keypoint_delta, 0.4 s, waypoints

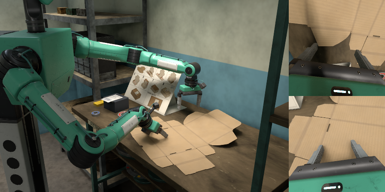R 63 651 1226, 50 71 50, 71 0 -70, 80. L 236 581 1399, -5 100 -2, -92 -6 -38, 110. Base. Camera 669, -1 35 94, 100 1 0

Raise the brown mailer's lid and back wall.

R502513501499504497498503496 L528554511497498499497501498 B500500500
